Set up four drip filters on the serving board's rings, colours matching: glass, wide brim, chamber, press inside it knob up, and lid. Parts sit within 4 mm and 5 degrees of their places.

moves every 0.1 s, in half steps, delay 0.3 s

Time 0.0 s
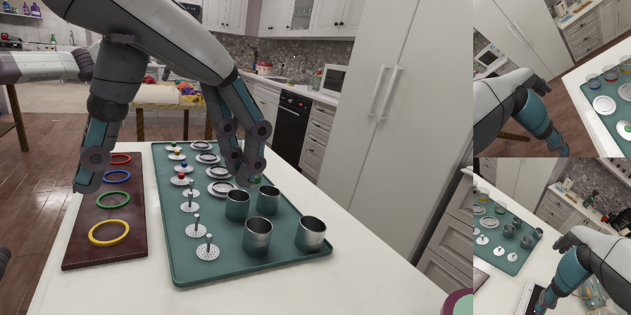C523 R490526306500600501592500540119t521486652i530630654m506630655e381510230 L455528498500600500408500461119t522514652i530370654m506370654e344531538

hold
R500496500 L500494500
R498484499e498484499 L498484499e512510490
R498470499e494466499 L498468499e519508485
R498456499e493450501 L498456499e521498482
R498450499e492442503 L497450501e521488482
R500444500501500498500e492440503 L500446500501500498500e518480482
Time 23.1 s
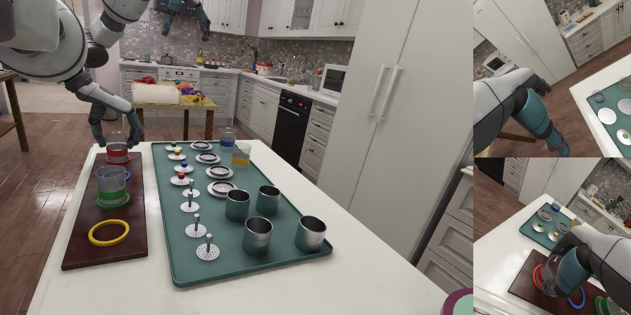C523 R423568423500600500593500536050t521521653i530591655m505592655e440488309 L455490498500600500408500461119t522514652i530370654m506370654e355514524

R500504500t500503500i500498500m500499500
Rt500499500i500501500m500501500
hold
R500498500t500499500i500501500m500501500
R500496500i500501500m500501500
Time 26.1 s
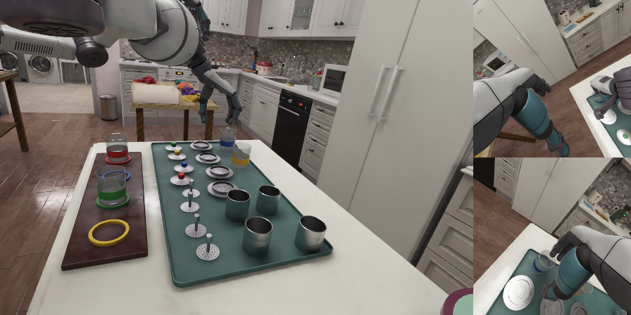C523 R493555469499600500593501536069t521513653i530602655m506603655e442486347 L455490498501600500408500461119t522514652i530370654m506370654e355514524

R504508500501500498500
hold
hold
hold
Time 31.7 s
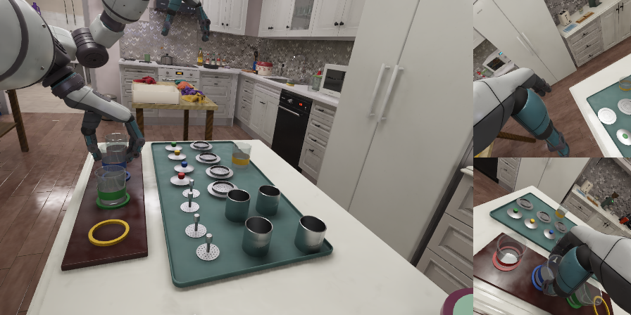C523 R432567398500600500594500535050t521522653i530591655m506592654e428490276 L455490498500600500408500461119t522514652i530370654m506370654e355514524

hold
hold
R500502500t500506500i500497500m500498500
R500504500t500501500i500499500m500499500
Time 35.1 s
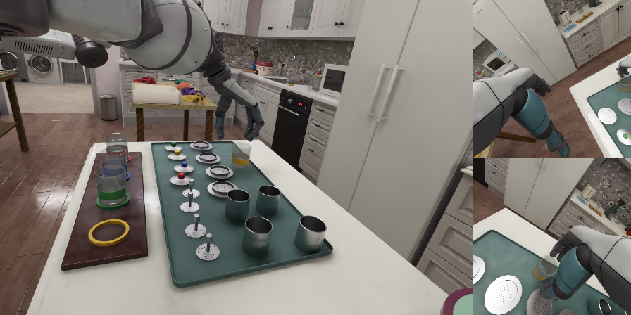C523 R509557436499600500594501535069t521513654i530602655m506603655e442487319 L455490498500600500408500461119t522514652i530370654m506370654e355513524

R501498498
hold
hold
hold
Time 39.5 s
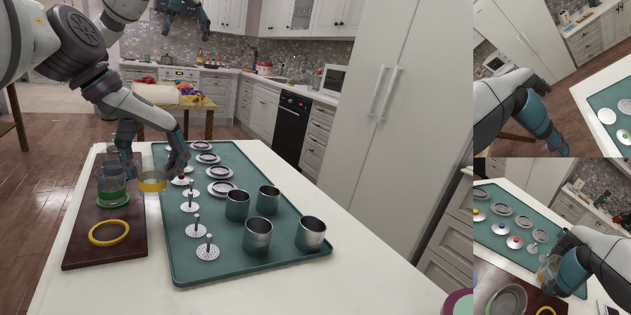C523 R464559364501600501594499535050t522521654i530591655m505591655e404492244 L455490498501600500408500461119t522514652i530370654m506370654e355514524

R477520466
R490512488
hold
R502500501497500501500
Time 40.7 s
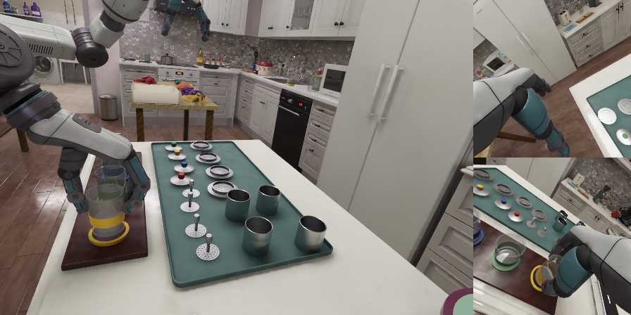C523 R452566346500600500594500535050t522521654i530591655m505591655e384499230 L455490498500600500408500461119t522514652i530370654m506370654e355514524

R500504500
hold
hold
hold
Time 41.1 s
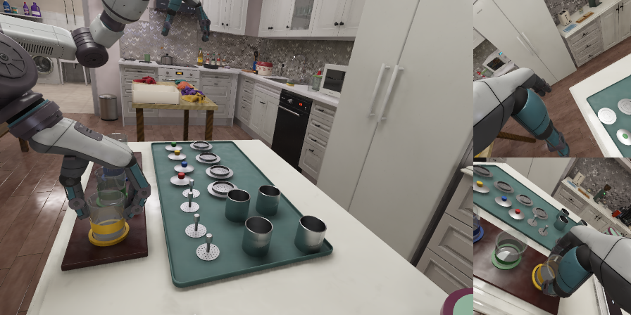C523 R452569346500600500594500535050t522521654i530591655m505591655e384499230 L455490498500600500408500461119t522514652i530370654m506370654e355514524

R500502500t500506499i500497499m501497499
R500504500t501500500i500499500m500499500
Rt500499500i500501500m500501500
hold
R498500499t500499500i500501500m500502500
R500498500i500502500
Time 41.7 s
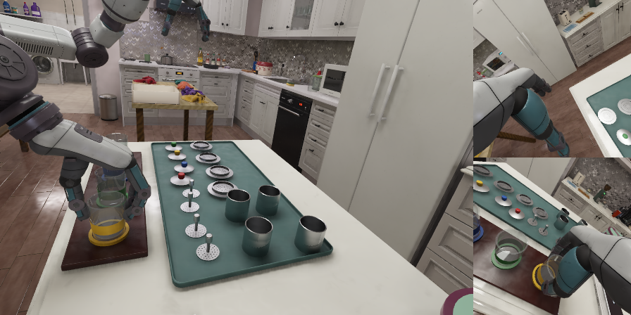C523 R452569346500600500594500535051t522520654i530592655m506592655e384499230 L455490498500600500408500461119t522514652i530370654m506370654e355514524

R500492500t500495500i500506500m500506500
R500486500t500493500i500509500m500509500
R500476500t500492500i500510500m500511500
R500464500t500496500
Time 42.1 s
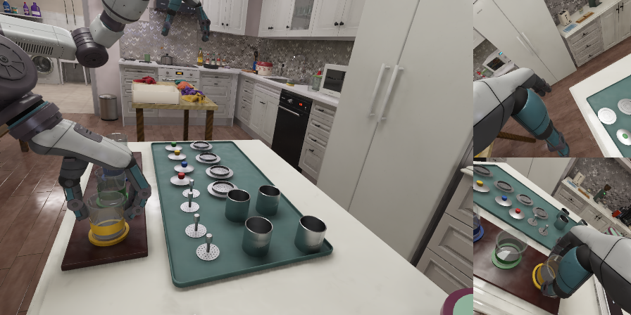C523 R452569346500600500594500535055t522518654i530594655m505594655e384500230 L455490498500600500408500461119t522514652i530370654m506370654e355514524

R500450500
R500444500m501501500
R500454500m501500500
R500468500m500499500
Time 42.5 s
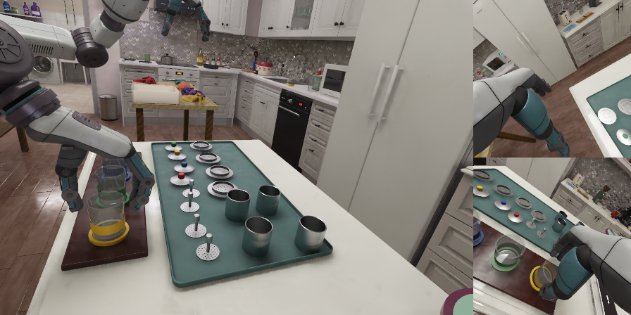C523 R452563346500600500594500535073t522511654i530604655m505605655e384499230 L455490498500600500408500461119t522514652i530370654m506370654e355514524

R500484500m500499500
Rm500500499
hold
hold
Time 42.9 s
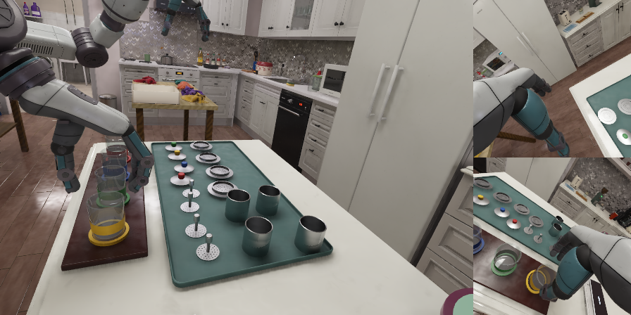C523 R452555346500600500594500535073t522511654i530604655m506605655e383498229 L455490498500600500408500461119t522514652i530370654m506370654e355514524

Ri499501500m500499500
Rt500494500i498508501m500487497
Rt500486500i495516500m501460475
Rt500479499i493521498m502453452
Rt500481498i494513498m502467446
Rt500488498i496510498m502487464
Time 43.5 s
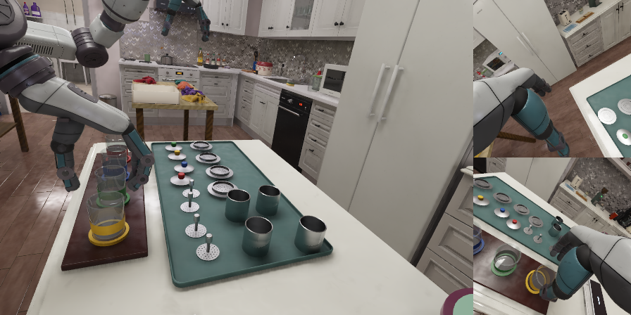C523 R452554346500600500594500535074t522510654i529607655m506602654e383498229 L455490498500600500408500461119t522514652i530370654m506370654e355514524

Rm501498486
Rm500499495
hold
hold
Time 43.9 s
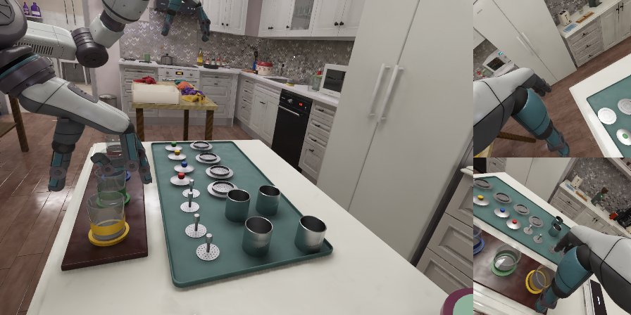C523 R452554346500600500594500535083t522488652i522627653m508555598e383498229 L455490498500600500408500461119t522514652i530370654m506370654e355514524

R504494502t500501500i500492502
R506488505t500505501i500488502
R514488512t500508501i500487501
R521490520t500510501i500489500
R530496529t500510501i500490500e540484523
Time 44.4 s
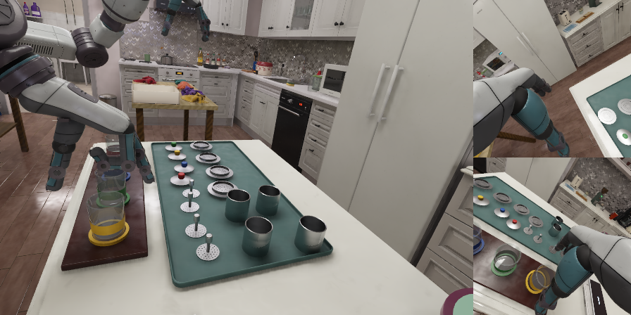C523 R452554346500600500594500535085t522486652i522628653m508554593e383498229 L455490498500600500408500461119t522514652i530370654m506370654e355514524

R536502535t500511500i500489500e546480528
R540506536t500511500i500489495e547482531
R540510536t500511500i501489489e544488532
R538510535t500509498i502490484e542490531
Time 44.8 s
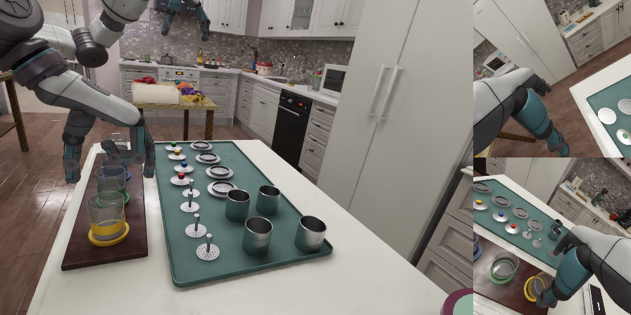C523 R456552350500600500594500535066t522497653i522612654m508554593e389496233 L455490498500600500408500461119t522514652i530370654m506370654e355514524

R538510535t500510491i502491485e540490532
R536512535t502511484i502491491e540490532
R538514535t502510482i502491497
R536516535t501508488i501490500
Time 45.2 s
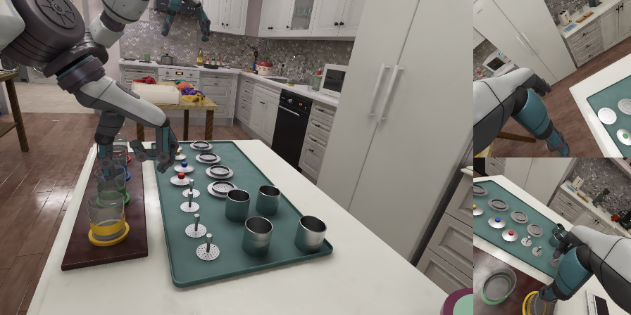C523 R464554357499600500594501535045t522510653i523596644m508554593e398493240 L455490498501600500408500461119t522514652i530370654m506370654e355514524

R538516535t500508494i501489500
R536516535t500509498i500495500
R536516535t501508500i501495500
R537516533t500507500i500497500e533494537
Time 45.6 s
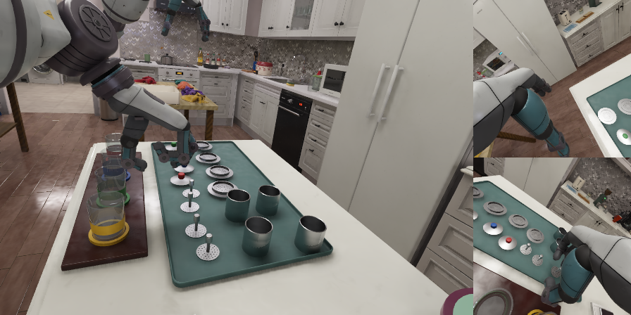C523 R472557365499600500594501535026t524524635i525585635m508554593e407491247 L455490498500600500408500461119t522514652i530370654m506370654e355514524

R537518533t500507500e530494534
R536518535t500501500e532496539
R536518535t500499499i500497499m500500498e529502535
R538518535t500498500i500499500m501500500e527502534
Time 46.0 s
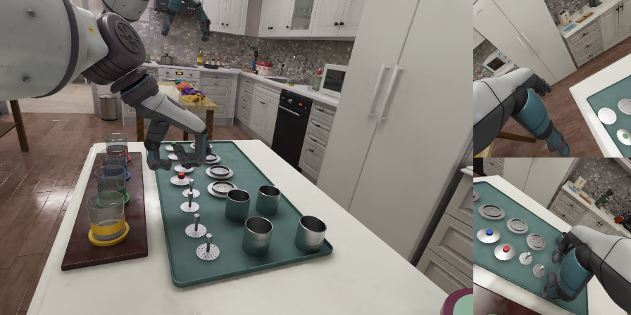C523 R480560372499600499594501535012t524533634i526577636m508554593e414491255 L455490498500600500408500461119t522514652i530370654m506370654e355514524

R537518533t500503500e529502540
R536518535t500504500m500500501e527500539
R534520534t500505500
R538514535t500500499
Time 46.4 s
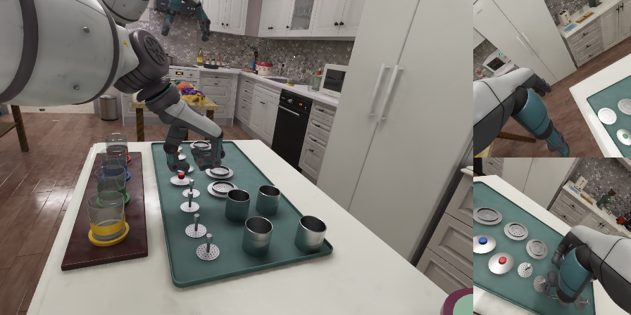C523 R487564379499600500594501535010t524535633i527575635m508554592e420491263 L455490498500600500408500461119t522514652i530370654m506370654e355513524

R535524532t500502499i500497499m500500498
R537522533t500502500i500501500m500501500
R536520535t500502500i500499499e524506541
R534520534i500502500m500500501e523502543
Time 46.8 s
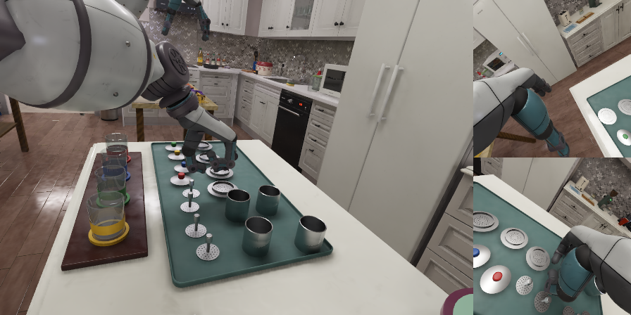C523 R495567386499600499594501535006t524539633i526575635m509554593e426491272 L455490498500600500408500461119t522514652i530370654m506370654e355513524

R534520531
R532518530
R526520525
R521516520
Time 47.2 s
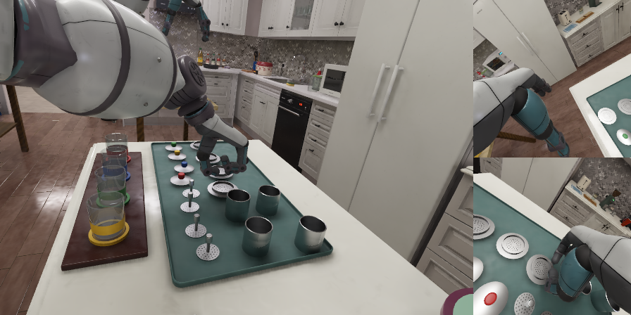C523 R502572393499600499594501535004t524540633i527575635m509555593e431493280 L455490498500600500408500461119t522514652i530370654m506370654e355514524

R517514515
R509512509
R504510502
hold
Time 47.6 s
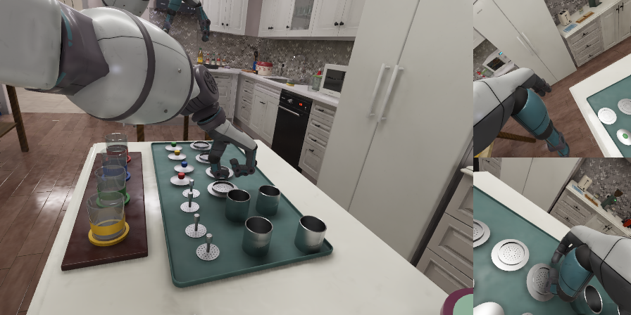C523 R508575398499600500594501535004t524540633i527576635m509554593e434494287 L455490498500600500408500461119t522514652i530370654m506370654e355514524

hold
hold
R500500500
R500506500
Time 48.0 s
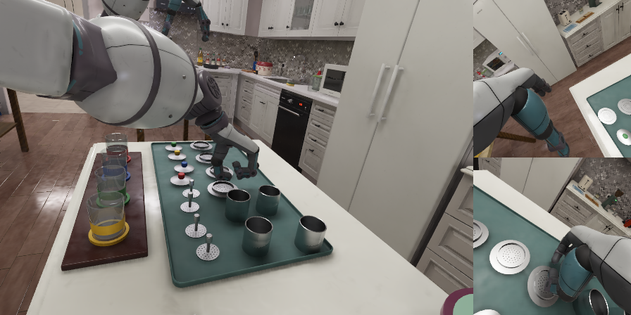C523 R509578399500600500594500535004t524540633i527576635m509554593e435496289 L455490498500600500408500461119t522514652i530370654m506370654e355514524

R500510500
R500512500
R500512500
R500512500e501500503
R500512500e501498503
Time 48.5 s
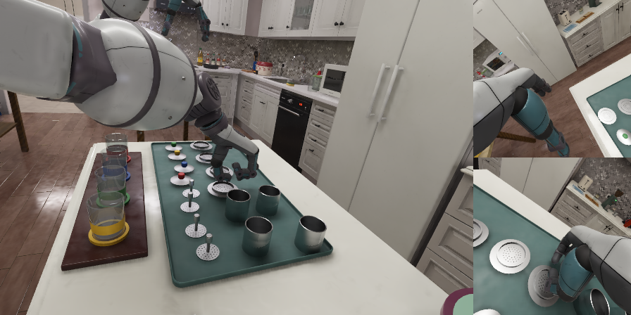C523 R509579399500600500594500535004t524540633i527576635m509554593e435496289 L455490498500600500408500461119t522514652i530370654m506370654e355514524

R500512500
R498514499
R500512500
R500512500
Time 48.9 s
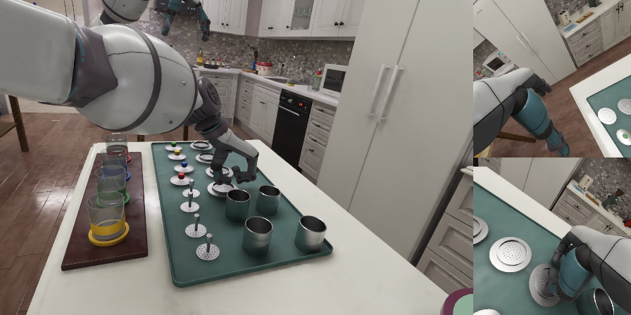C523 R509581399500600500594500535004t524540633i527576635m509554593e435496289 L455490498501600500408500461119t522514652i530370654m506370654e355514524

R500514500
R500512500
R500500500t500500501
hold
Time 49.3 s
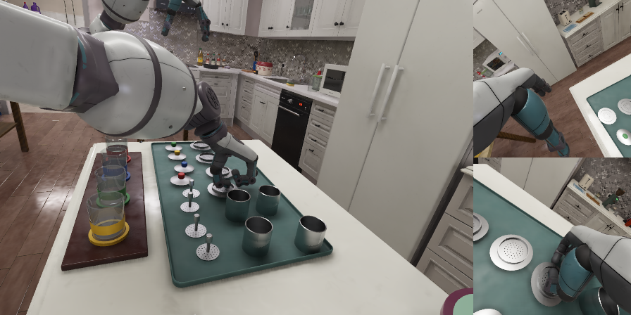C523 R509583399500600500594500535004t524540633i527576635m509554593e435498290 L455490498500600500408500461119t522514652i530370654m506370654e355514524

Ri499500501
hold
Ri500500501
hold
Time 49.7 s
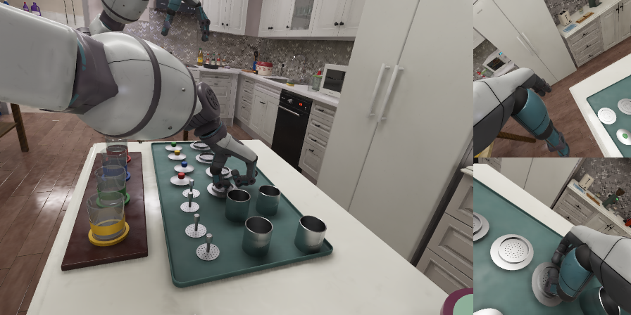C523 R509583399500600500594500535004t524540633i527576635m509554593e435498290 L455490498501600500408500461119t522514652i530370654m506370654e355514524

Rt500503500i500497500
R501502498t500505500i500495500
Ri501494500
Ri501495500
